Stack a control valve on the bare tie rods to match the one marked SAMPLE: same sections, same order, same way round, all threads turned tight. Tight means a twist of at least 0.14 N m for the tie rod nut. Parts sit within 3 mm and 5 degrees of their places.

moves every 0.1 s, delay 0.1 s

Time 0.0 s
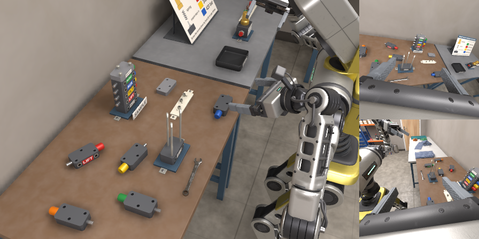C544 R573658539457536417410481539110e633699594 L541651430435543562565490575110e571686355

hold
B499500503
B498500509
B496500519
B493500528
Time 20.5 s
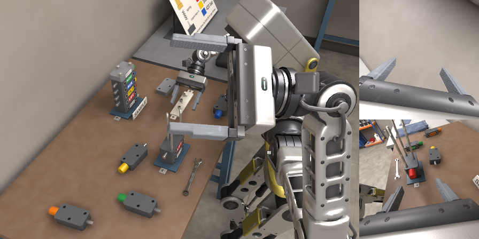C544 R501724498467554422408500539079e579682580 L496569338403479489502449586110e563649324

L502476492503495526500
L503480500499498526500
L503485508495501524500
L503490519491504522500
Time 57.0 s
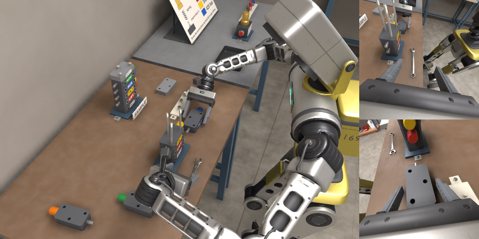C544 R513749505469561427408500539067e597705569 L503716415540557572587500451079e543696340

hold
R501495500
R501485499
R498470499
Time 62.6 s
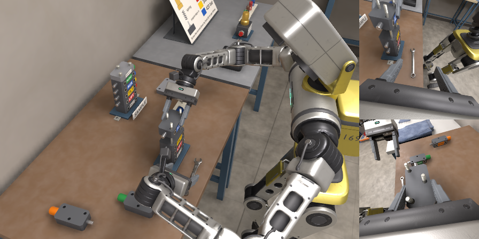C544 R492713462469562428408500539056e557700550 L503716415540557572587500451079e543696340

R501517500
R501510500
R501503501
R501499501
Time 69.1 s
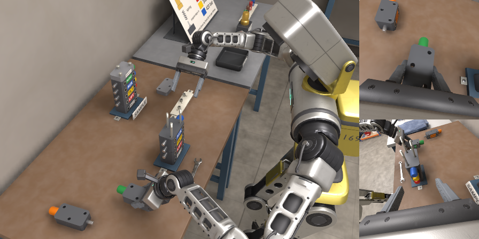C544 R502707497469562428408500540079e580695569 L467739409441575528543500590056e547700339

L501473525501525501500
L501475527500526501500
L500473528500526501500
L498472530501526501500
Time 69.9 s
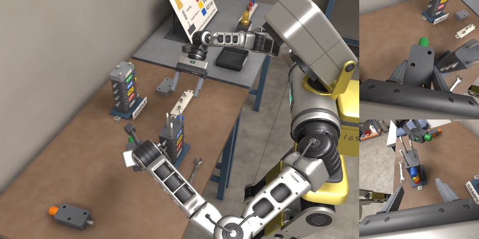C544 R502707497469562428408500540079e580695569 L465716434480575563595499531056e531694352

L503468530501526501500
L506468528501526501500
L508468526501526501500
L510469524501525501500
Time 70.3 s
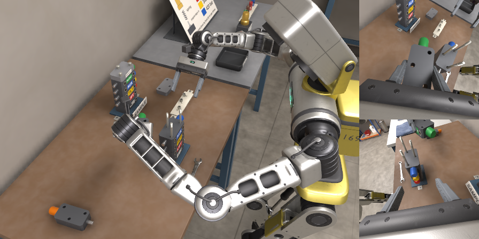C544 R502707497469562428408500540079e580695569 L467704448507575566600499491056e519688369

L509473519501521501500
L507480513501515500500
L505487507500509500500
hold
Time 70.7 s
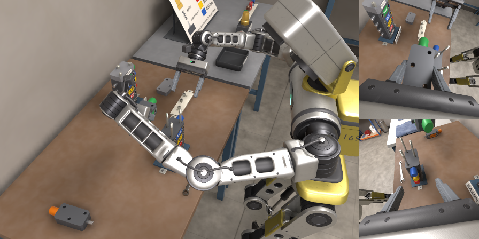C544 R502707497469562428408500540079e580695569 L470694456525574562593500463056e514678385

hold
L500497499502500500500
hold
hold
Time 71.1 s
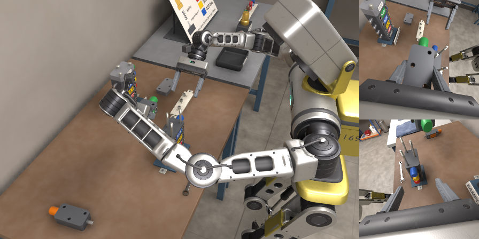C544 R502707497469562428408500540079e580695569 L470694456526574562592500461056e514677386

L508498502
L517498504
L525499506
L529499508500500499500
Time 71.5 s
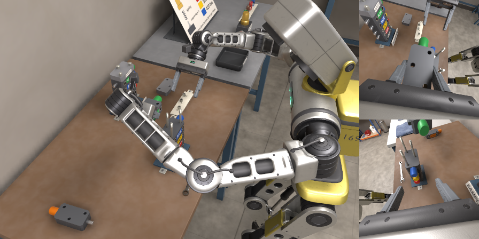C544 R502707497469562428408500540079e580695569 L475694457526574562592500461056e514679384

L532499509
L531499509500500500500
L526499507
L520498506
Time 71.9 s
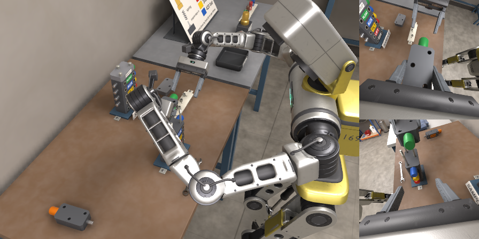C544 R502707497469562428408500540079e580695569 L488695462526575561592500461056e516684378

L511498503
hold
hold
hold
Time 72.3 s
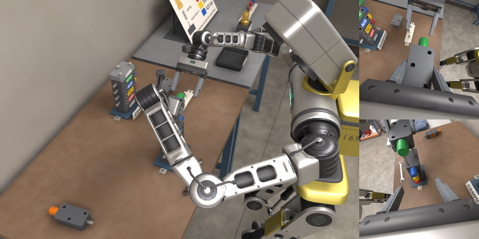C544 R502707497469562428408500540079e580695569 L492696463526575561592500461056e517686377

L500498499
L500499499
L500501499
L500501500
L500501500
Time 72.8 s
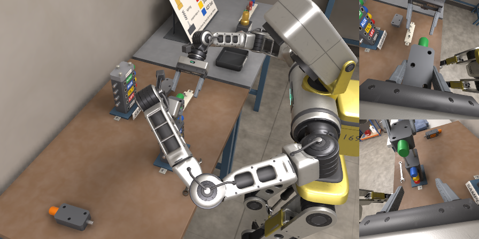C544 R502707497469562428408500540079e580695569 L492696463526575561592500461056e517686377

L500501500
L501502499
L500502499
hold
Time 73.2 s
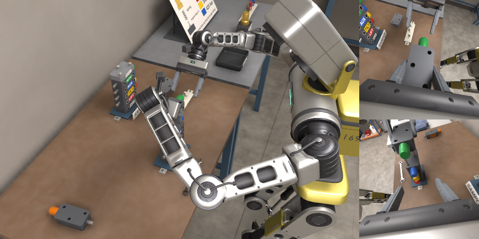C544 R502707497469562428408500540079e580695569 L492698463526575561592500461056e517687377

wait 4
L501496500
hold
hold
hold
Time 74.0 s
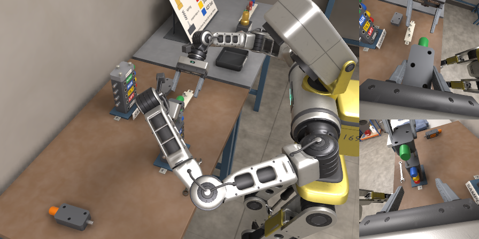C544 R502707497469562428408500540079e580695569 L492699463526575561592500461056e517687377

L500504500
L500512500
L500520500
L500523500
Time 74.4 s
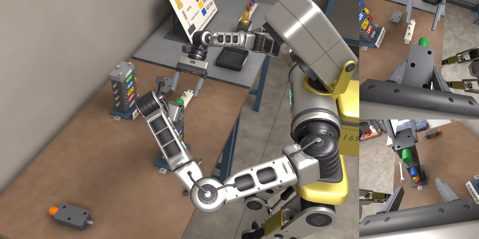C544 R502707497469562428408500540079e580695569 L492703463526575561592500461056e518689376

L500519500
L500513500
L500509500
L500506500
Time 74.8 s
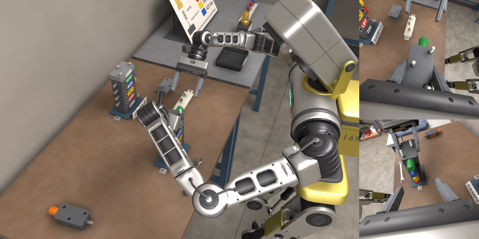C544 R502707497469562428408500540079e580695569 L492712463526575561592500461056e519694375

L500502500
hold
hold
L500497500
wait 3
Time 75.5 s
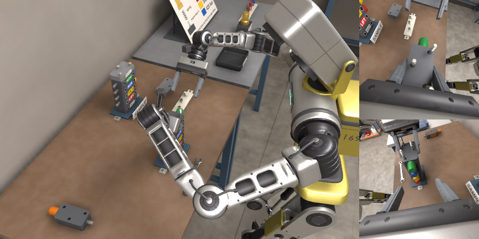C544 R502707497469562428408500540079e580695569 L492713463526575561592500461056e520695375

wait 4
L500500500500500500523
hold
hold
hold
R499501501500502500500 L500500498
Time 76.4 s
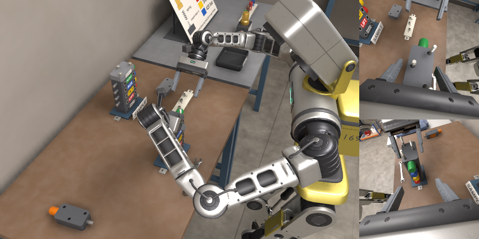C544 R502707497469562428408500540079e580695569 L492713463526574562592500461079e520695375

R494502507501507499500 L497491492
R488504513503513498500 L494481485
R484506519505518497500 L490473477
R482508524506522496500 L488470469
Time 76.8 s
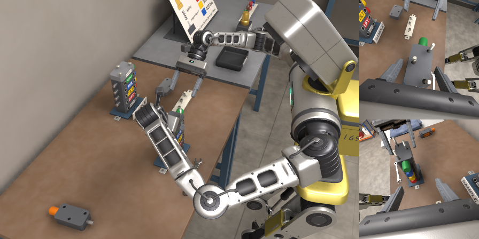C544 R499708500462564433413500549079e581694569 L491709460526575561592500461079e519692373

R482509528506526495500 L487474460
R482509530505528495500 L488482453
R484509531505528494500 L488490447
R487509531504528493500 L488497444
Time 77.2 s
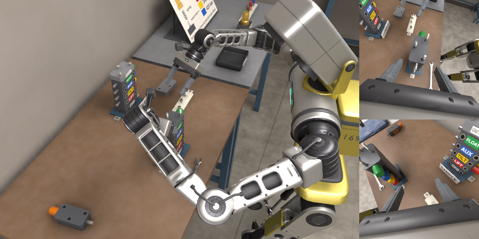C544 R491712512446572456438500578079e581691570 L486698442526575562592500461079e521686365

R490510531503528493500 L489501444
R491509531503528493500 L490501448
R493509530502528492500 L493500460
R496509529501528492500 L495500473
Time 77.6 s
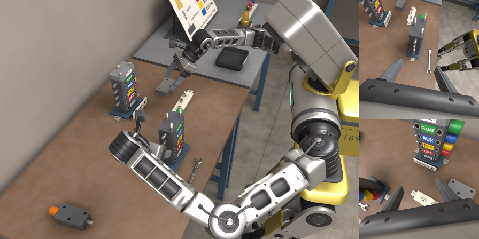C544 R486716526442580485476500597079e578691569 L481697418526574562592500461079e526685355

R498508528500527492500 L497500487
R499508526499527492500
R500508525499528492500
R501508523498528492500
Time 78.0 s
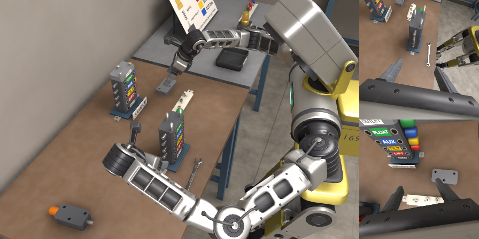C544 R485720538451587508518501598079e573691567 L479697411526574562592500461079e527684352

R502507521497528493500
R502507520496528493500
R503507517496527493500
R503507515495527494500
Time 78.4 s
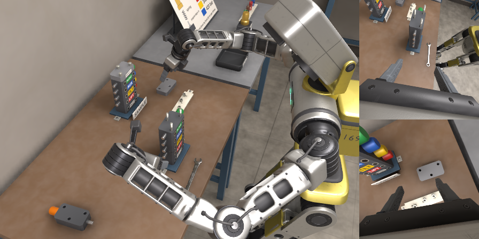C544 R485723548468592522558501581079e567691563 L479697411526575561592500461079e527684353

R502506514494527495500
R501506513494528496500
R500506511494528496500
R500506509493527497500
